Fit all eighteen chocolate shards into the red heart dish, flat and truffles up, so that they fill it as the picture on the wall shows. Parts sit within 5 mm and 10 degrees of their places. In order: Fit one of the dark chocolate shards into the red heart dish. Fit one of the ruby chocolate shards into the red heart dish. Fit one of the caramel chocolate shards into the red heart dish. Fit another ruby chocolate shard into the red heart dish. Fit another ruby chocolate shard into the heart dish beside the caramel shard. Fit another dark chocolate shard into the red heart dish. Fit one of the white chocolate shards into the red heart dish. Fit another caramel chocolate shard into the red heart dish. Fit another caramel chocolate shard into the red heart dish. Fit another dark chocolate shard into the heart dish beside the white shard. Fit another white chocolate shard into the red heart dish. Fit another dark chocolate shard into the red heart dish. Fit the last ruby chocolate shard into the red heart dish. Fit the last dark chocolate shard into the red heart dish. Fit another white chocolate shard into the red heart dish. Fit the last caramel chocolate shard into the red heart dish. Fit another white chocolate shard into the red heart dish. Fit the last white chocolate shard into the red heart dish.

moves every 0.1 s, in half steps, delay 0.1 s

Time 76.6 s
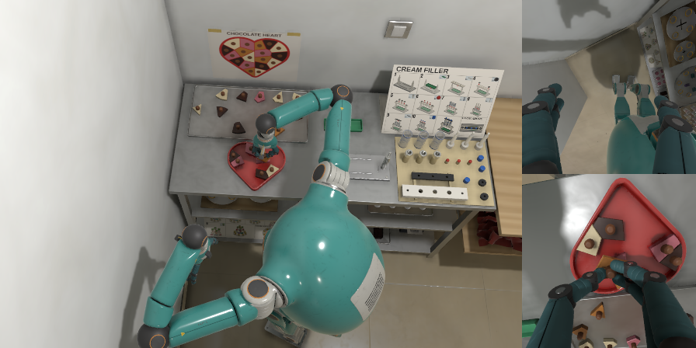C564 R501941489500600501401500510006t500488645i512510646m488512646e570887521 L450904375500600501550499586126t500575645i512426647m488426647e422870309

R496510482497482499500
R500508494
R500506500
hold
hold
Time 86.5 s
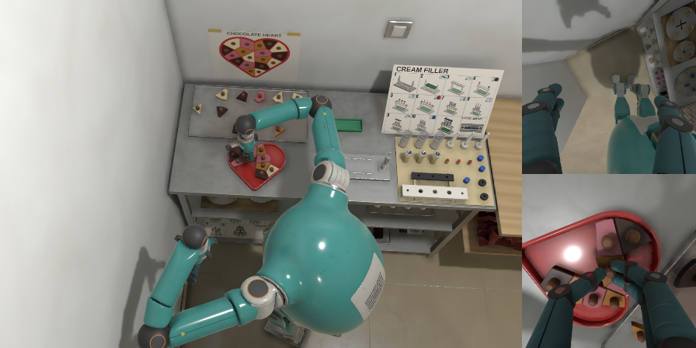C564 R484951495501600499457501590006t500487645i512511646m488511646e553904522 L450904375500600501550499586126t500575645i512426647m488426647e423870309

Rt500497500i500503500m500503500
R502494499t500497500i500504500m500504500
R500488500t500493500i500509500m500509500
R500478500
R499470504t500496500
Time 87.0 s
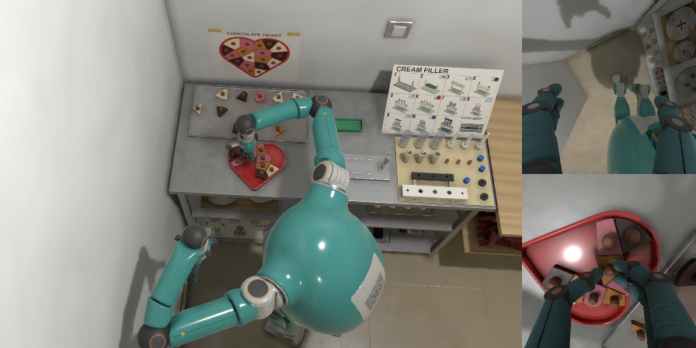C564 R484950495501600499457501590016t500482645i512516647m488516647e553903522 L450904375500600501550499586126t500575645i512426647m488426647e423870309

R495468516
R489472533
R483482560500498500500
R476494583
R471504600501498502500
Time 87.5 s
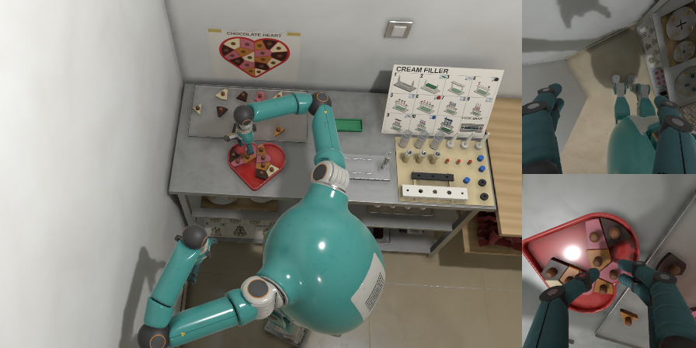C564 R481943505501600499456501590026t500478645i512521647m488521647e552899522 L450904375500600501550499586126t500575645i512426647m488426647e423870309

R470512604503496501500
R474514590
R481514571503498501500
R487510544
R494508521
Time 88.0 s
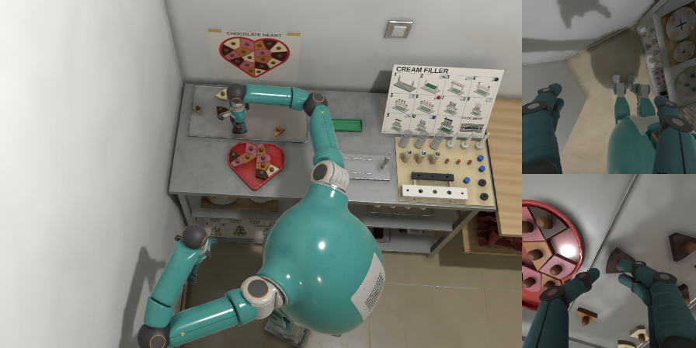C564 R474946528500600499455501589026t500478645i512521647m488521647e547900522 L450905375500600501550499586126t500575645i512426647m488426647e423870309

R498504507
hold
hold
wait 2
R500512500t500505500i500495500m500495500
R502524499
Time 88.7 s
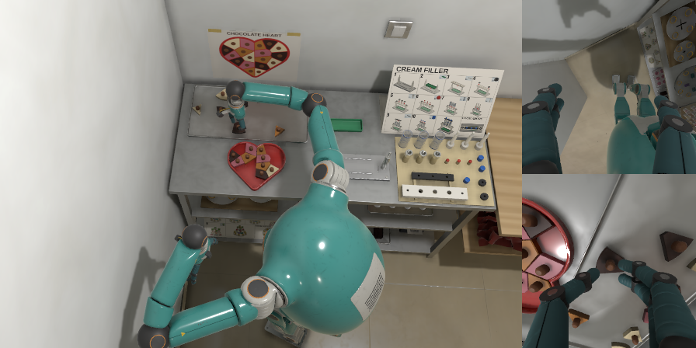C564 R473946530500600500454500589026t500478645i512521647m488521647e547901522 L450904375500600501550499586126t500575645i512426647m488426647e423870309

R502528499t500505500i500495500m500495500
R500522500t500505500i500495500m500495500
R500514500t500505500i500495500m500495500
R500506500t500505500i500495500m500495500
R500502500t500505500i500495500m500495500
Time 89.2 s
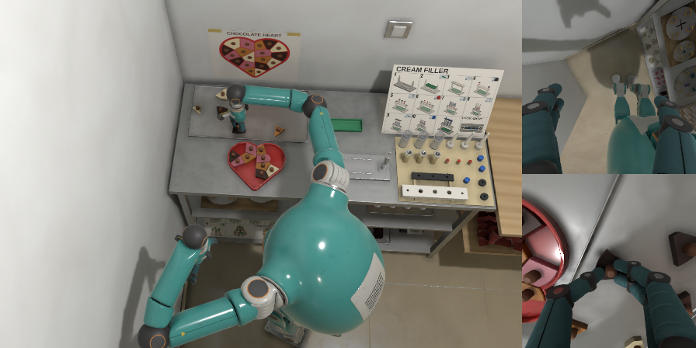C564 R474952530500600500455500589010t500486645i512513647m488513647e548903521 L450904375500600501550499586126t500575645i512426647m488426647e423870309

Rt500501499i500498499m500498499
Rt500505498i500496498m500496498
Rt500508496i500493497m500493497
R500494500t500509496i500493497m500493497
R500486500500498500500t500510496i500492497m500493497
R506474494500494500500
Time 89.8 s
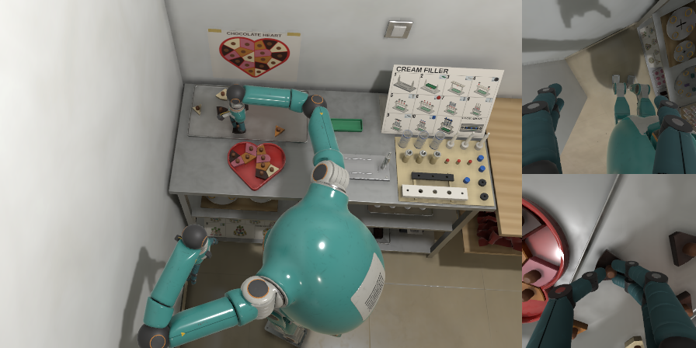C564 R474951529500600500454500589006t500488645i512512646m488511646e548903521 L450905375500600501550499586126t500575645i512426647m488426647e423870309

R516466484500486500500
R533462466500472500500
R549464451500458500500e554464506
R565470435499444498500
R577480425499434498500
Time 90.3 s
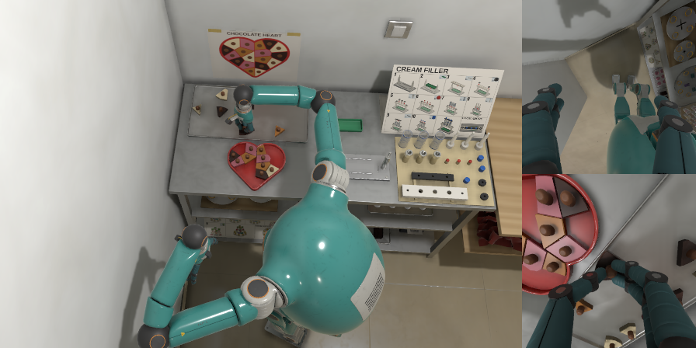C564 R485942519500600501429500570006t500488645i512512646m488511646e559895523 L450905375500600501550499586126t500575645i512426647m488426647e422870309

R580490422497432499500
R582498421497430499500
R582500421497430499500
R578500423499434498500
R565502435497444499500
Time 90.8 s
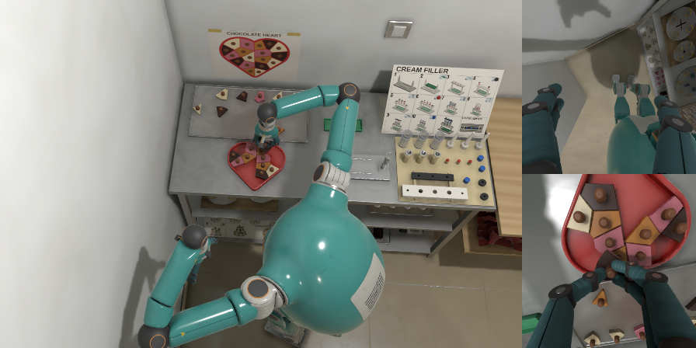C564 R505941500500600501402500519006t500488645i512512646m488511646e576881520 L450904375500600501550499586126t500575645i512426647m488426647e422870309

R549504451497456499500
R530506469497472499500
R514508485497486499500
R505508496
R502506499
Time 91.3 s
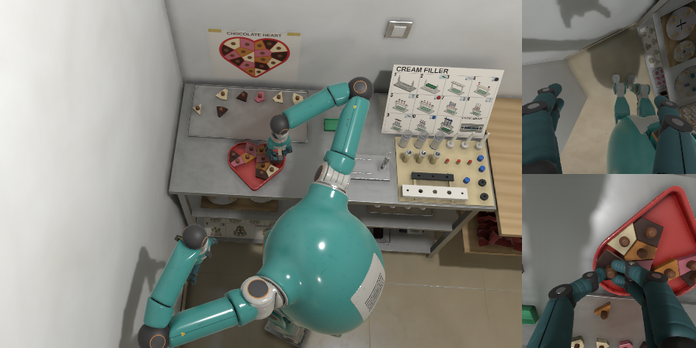C564 R514943491500600500400500490006t500488645i512512646m488511646e583864513 L450905375500600501550499586126t500575645i512426647m488426647e422870309

hold
hold
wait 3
R500508500501500502500
R502518499499500504500
R502522499
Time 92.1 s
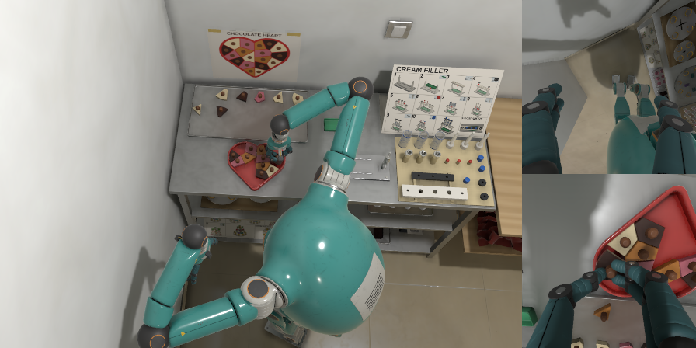C564 R514944491499600500400499491006t500488645i512512646m488511646e583863512 L450904375500600501550499586126t500575645i512426647m488426647e422870309

R500522500
R500520500
R501516502
R500512500
R500512500
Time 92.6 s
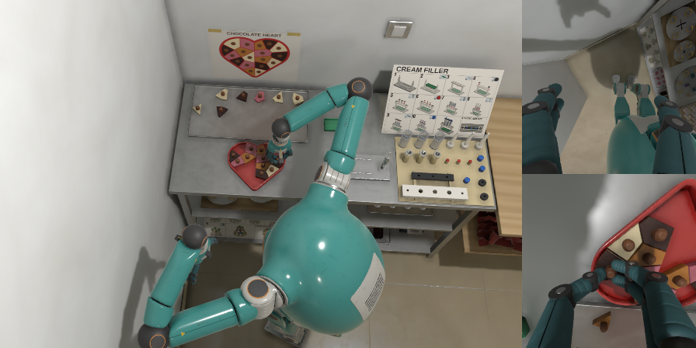C564 R515949491498600499400498491006t500488645i512512646m488511646e582867514 L450904375500600501550499586126t500575645i512426647m488426647e422870309

R500510500
R498506501
hold
hold
hold
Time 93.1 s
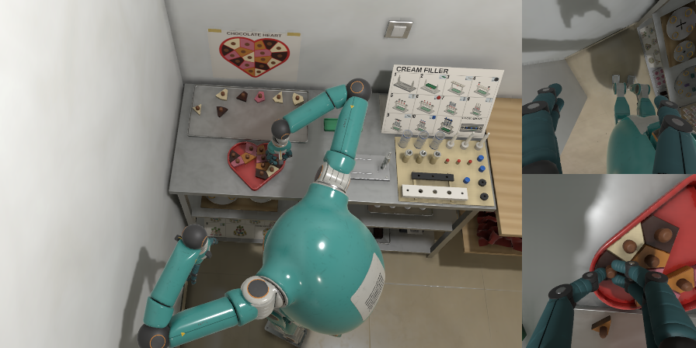C564 R514951491498600499400498491006t500488645i512512646m488511646e582869515 L450904375500600501550499586126t500575645i512426647m488426647e422870309

R500500500t500504499i500496499m500496499
R500502500t500501500i500499500m500499500
Rt500499500i500502500m500502500
Rt500498500i500503500m500503500
R500494500t500496500i500504500m500504500
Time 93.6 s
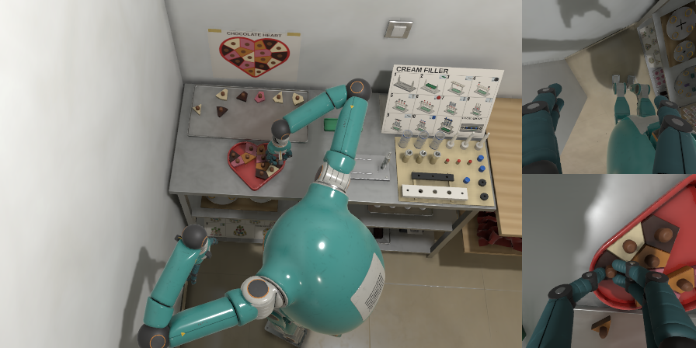C564 R514952491498600499400498491010t500486645i512514647m488513647e582869515 L450904375500600501550499586126t500575645i512426647m488426647e422870309

R500486500t500492500i500508500m500508500
R500478500
R501472504i500504500
R505470517t500498500
R511472534
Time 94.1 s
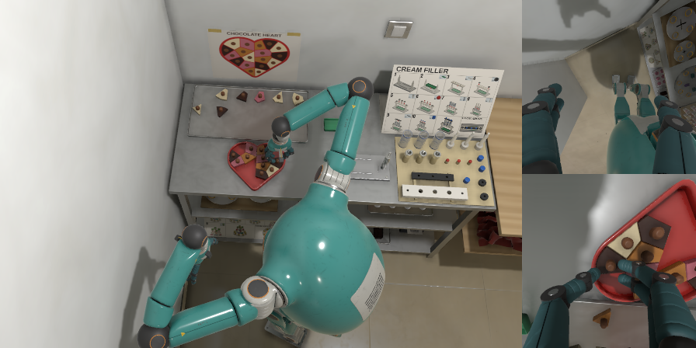C564 R514946492498600500400498491025t500479646i512521647m488521647e583864513 L450904375500600501550499586126t500575645i512426647m488426647e422870309

R519480561
R525486586
R530494606501498497500
R533498617
R536500621
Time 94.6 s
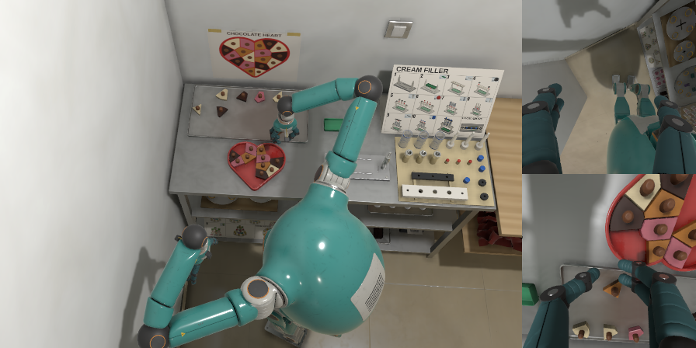C564 R522942516499600499401499490025t500478646i512521647m488521647e587848502 L450905375500600501550499586126t500575645i512426647m488426647e422870309

R536500621
R536502621501498497500
R536506619
R535510617501498497500
R534512613
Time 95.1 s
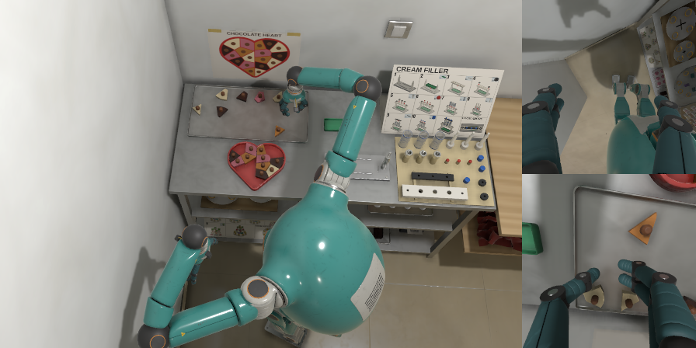C564 R531943549499600499401499489025t500478646i512521647m488521647e586856507 L450904375500600501550499586126t500575645i512426647m488426647e423870309

R528514596
R523514572502498499500
R514510544
R505506522
R501504508
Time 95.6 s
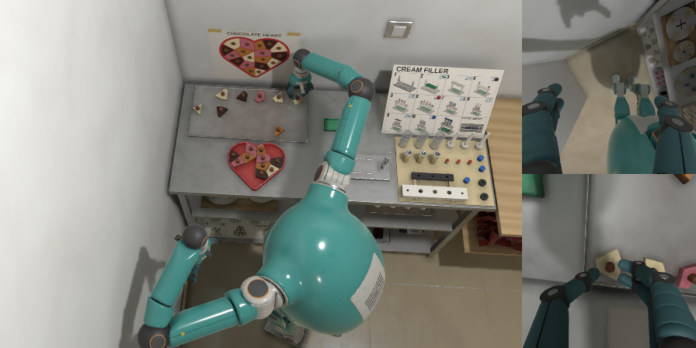C564 R536947566500600499401499488025t500478646i512521647m488521647e584866513 L450904375500600501550499586126t500575645i512426647m488426647e422870309

hold
hold
hold
hold
R500512500t500505500i500494500m500495500
R501524502
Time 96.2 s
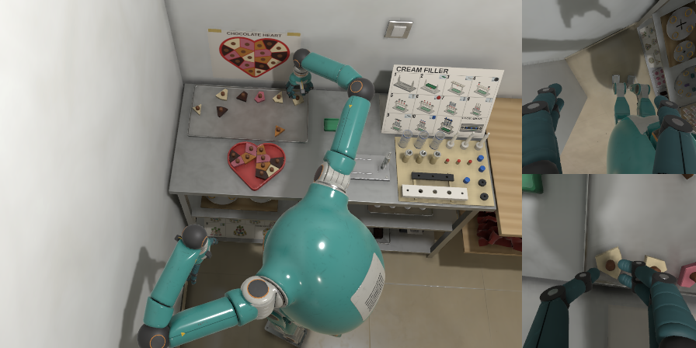C564 R536947567500600500401500488025t500478646i512521647m488521647e584866513 L450904375500600501550499586126t500575645i512426647m488426647e422870309

R501528502t500505500i500494500m500495500
R501522502t500505500i500494500m500494500
R500514500t500505500i500494500m500495500
R500508500t500505500i500494500m500494500
Rt500501500i500499500m500494500
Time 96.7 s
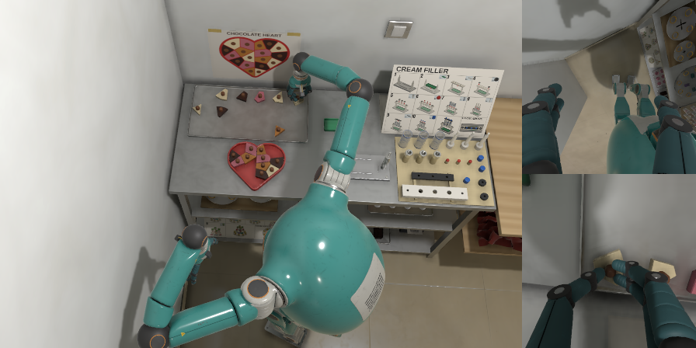C564 R536952567500600500401500488009t500486646i512512647m488513647e584869514 L450904375500600501550499586126t500575645i512426647m488426647e422870309

Rt500503499i500497499m500498499
Rt500507497i500495498m500496498
R500500500t500510496i500492497m500494497
R500494500t500509496i500493497
R499484498
R493474492500504500500
R482466483500510500500
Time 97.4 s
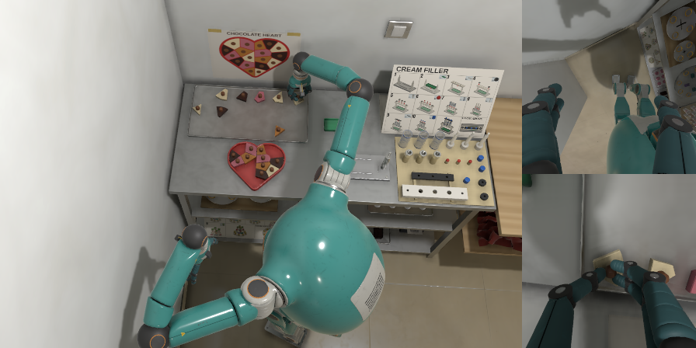C564 R536951567500600500401500488006t500488645i512510647m488512647e584867514 L450904375500600501550499586126t500575645i512426647m488426647e422870309

R464462465500518500500
R448462447500528500500
R432470431500538500500i500493497m500493497
R421480418500544500500
R418492413500546500500t500509496m500492497
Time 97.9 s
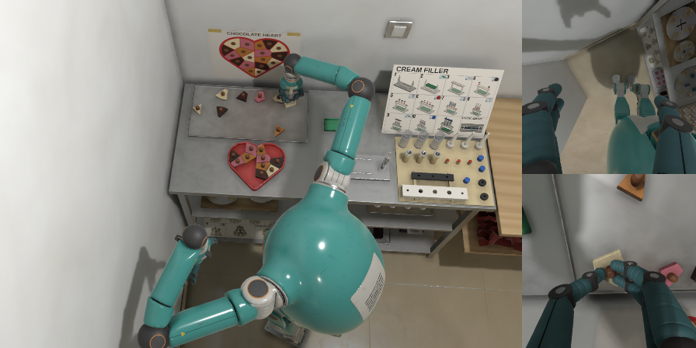C564 R523941553500600500401500513006t500488645i512510647m488512647e583866513 L450904375500600501550499586126t500575645i512426647m488426647e422870309

R416498413501548502500
R416502413499548503500
R414502414499548503500e455568529
R414502414500548500500e440568528
R416500413500548500500e428566523
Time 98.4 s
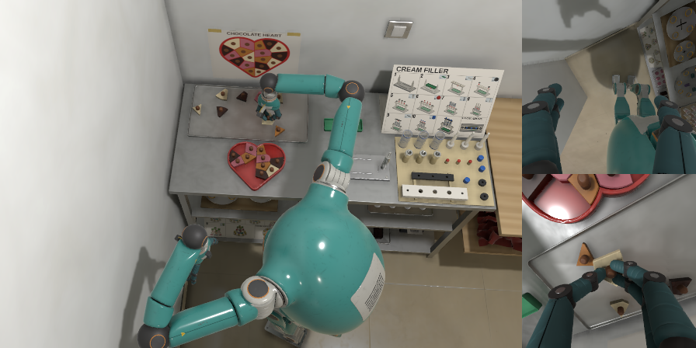C564 R502941532500600500414500550006t500488645i512510647m488512647e576878519 L450904375500600501550499586126t500575645i512426647m488426647e422870309

R418502415499546503500e417560516
R421502418499544503500e413552509
R432502431498538501500e419540503
R449506447500530500500
R469508468501518502500
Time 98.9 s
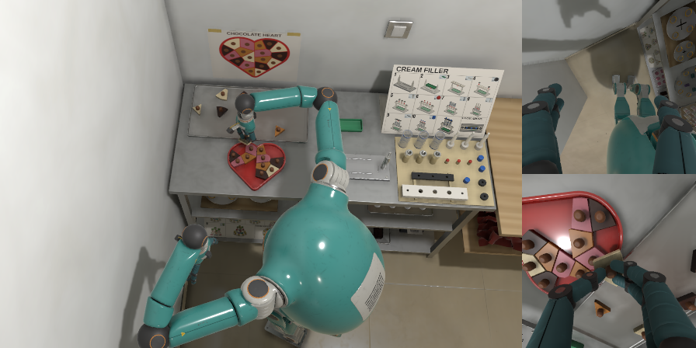C564 R480941508500600500443500582006t500488645i512510647m488512647e551895522 L450904375500600501550499586126t500575645i512426647m488426647e423870309

R484510484499508503500
R494506494498504501500
R499506498
hold
hold
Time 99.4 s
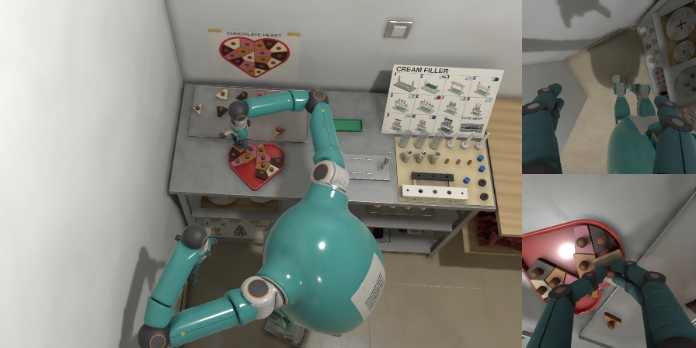C564 R477943505500600500448500586006t500488645i512510647m488512647e549896522 L450904375500600501550499586126t500575645i512426647m488426647e423870309

hold
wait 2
R498508501502500499500
R498516501503502501500
R497520499503502501500
R500520500
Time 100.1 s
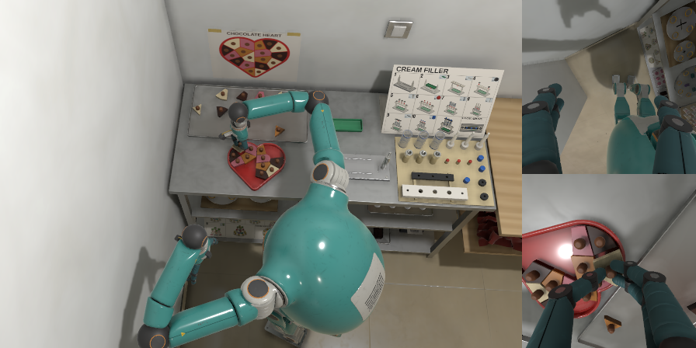C564 R476945505499600501449499586006t500488645i512510647m488512647e549897522 L450905375500600501550499586126t500575645i512426647m488426647e423870309

R500520500
R500516500
R500514500
R500512500500498500500
R500508500
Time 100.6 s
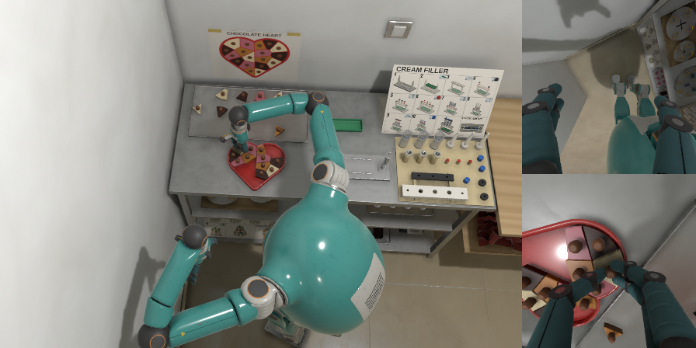C564 R476950505500600501448499586006t500488645i512510647m488512647e549899522 L450904375500600501550499586126t500575645i512426647m488426647e423870309

R500506500500498500500
hold
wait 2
R500500500t500504499i500497499m500496499
R500502500t500501500i500499500m500499500
Rt500499500i500501500m500501500
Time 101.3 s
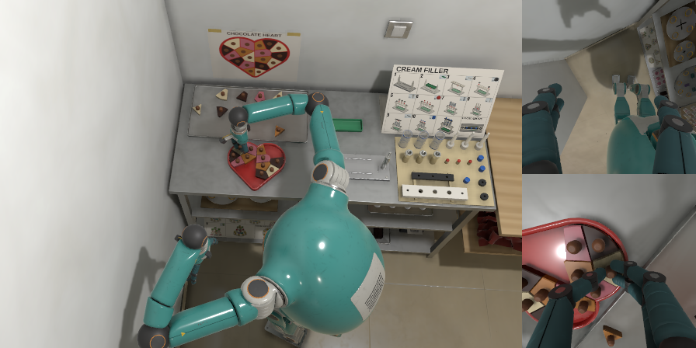C564 R476951505500600501448499585007t500487645i512510647m488512647e549900522 L450904375500600501550499586126t500575645i512426647m488426647e423870309

R500500500t500497500i500503500m500503500
R500494500t500496499i500504499m500504499
R500486500t500492500i500510500m500508500
R498478501t500494500i500509500m500507500
R499472504i500506500
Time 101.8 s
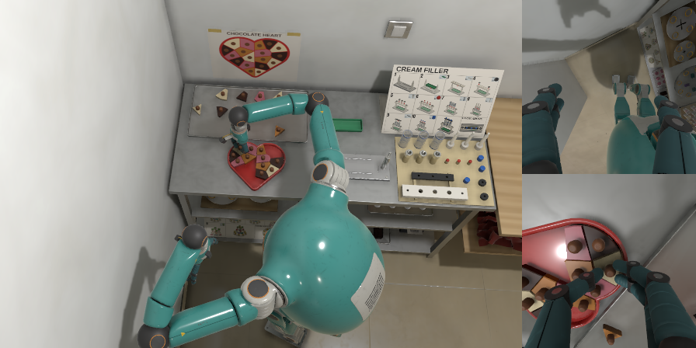C564 R476950505499600501448499585016t500482645i512515646m488517647e549899522 L450904375500600501550499586126t500575645i512426647m488426647e423870309

R495470516
R485472532t500499500
R474480557
R463488581499502498500
R456498600m500499500
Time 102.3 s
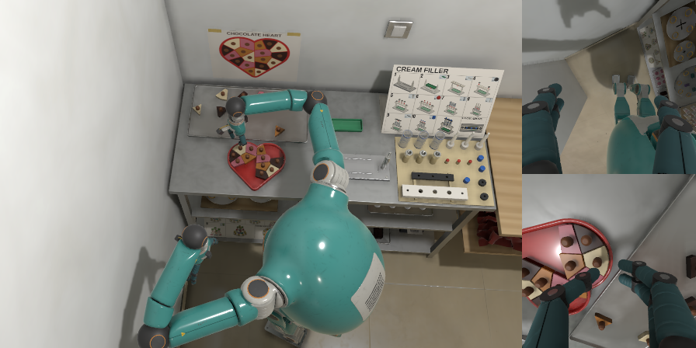C564 R472942514500600501448499585026t500478645i512521646m488522647e545897522 L450904375500600501550499586126t500575645i512426647m488426647e423870309

R452504608500502500500
R451510610
R452514606
R460514591502502499500
R470514570
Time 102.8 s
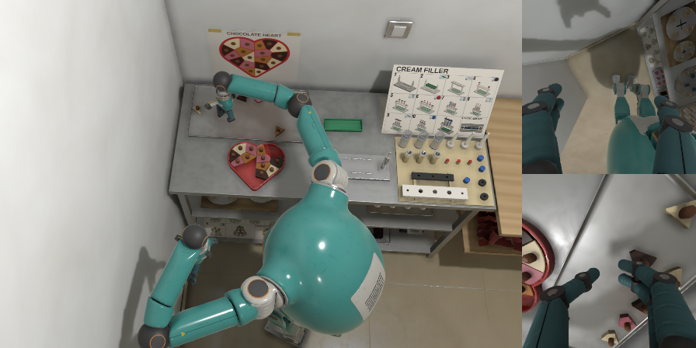C564 R460944540500600499449501586026t500478645i512521647m488521647e531897519 L450904375500600501550499586126t500575645i512426647m488426647e423870309

R480512544
R490508522503500501500
hold
hold
hold
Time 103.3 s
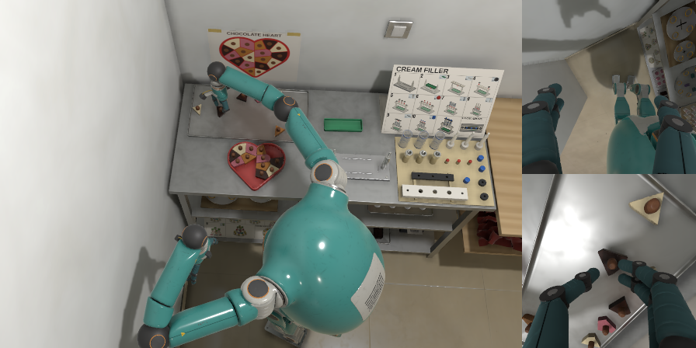C564 R455946551500600500450501586026t500478645i512521647m488521647e521896515 L450904375500600501550499586126t500575645i512426647m488426647e423870309

hold
hold
R496512501t500505500i500495500m500494500
R494524502
R496528501t500505500i500495500m500494500
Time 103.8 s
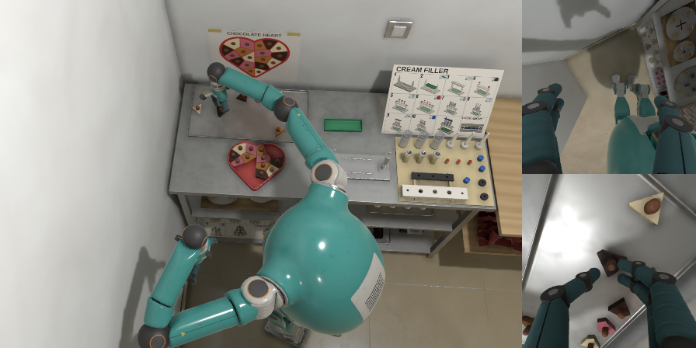C564 R455949551500600500450500586019t500481645i512518647m488517647e520897514 L450904375500600501550499586126t500575645i512426647m488426647e423870309

R498522501t500505500i500495500m500494500
R501514502t500505500i500495500m500494500
R500508500t500505500i500495500m500494500
Rt500501500i500495500m500494499
Rt500503499i500498499m500497499
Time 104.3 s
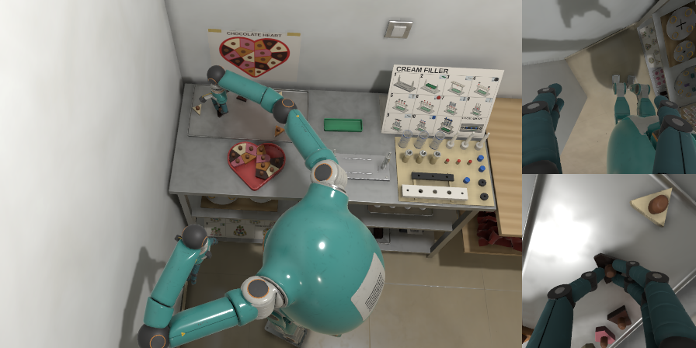C564 R455952551500600500450500586008t500486646i512512647m488510647e520899514 L450904375500600501550499586126t500575645i512426647m488426647e423870309

Rt500506497i500496498m500495497
R500502500t500510496i500494497m500493497
R500496500t500510496m500493497
R502486499i500493497m500493497
R506474494
R516466484
R535462470500498500500e558486525
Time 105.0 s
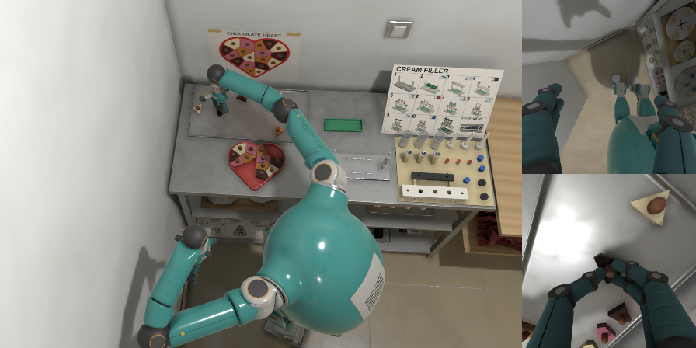C564 R455949550500600500450500586006t500487645i512512646m488510646e521898515 L450905375500600501550499586126t500575645i512426647m488426647e423870309

R552462454500496500500
R570472438498496501500
R579480426498496501500
R585490423497494499500
R586496422497494499500
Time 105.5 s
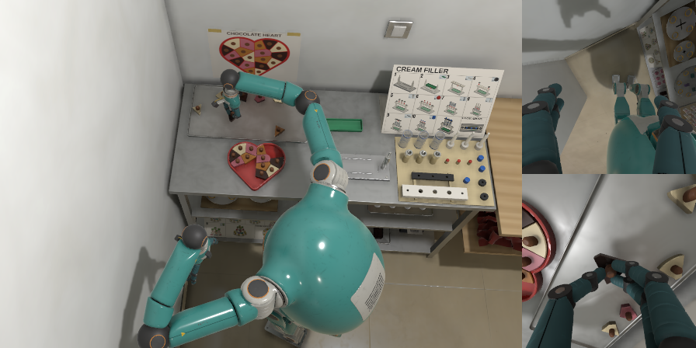C564 R470941537499600501447499585006t500487645i512512646m488509646e543895522 L450904375500600501550499586126t500575645i512426647m488426647e423870309

R586500422497496499500e595462501
R586500420497496499500e591448494
R585500423497494499500
R579500426497494499500
R567502439498496501500
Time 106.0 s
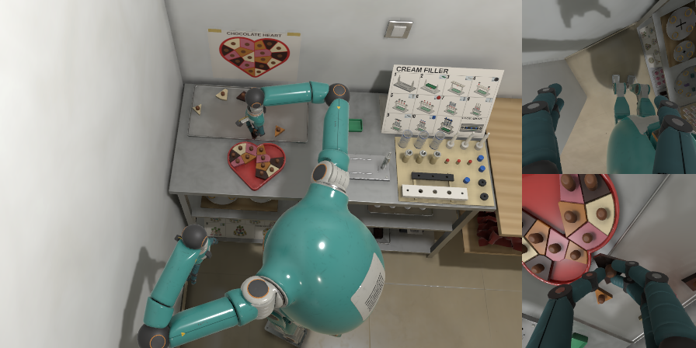C564 R496941514500600501443499582006t500487645i512512646m488509646e573881520 L450904375500600501550499586126t500575645i512426647m488426647e423870309

R552504452498498501500
R532506469497498499500
R516510484
R505510496
R502506499
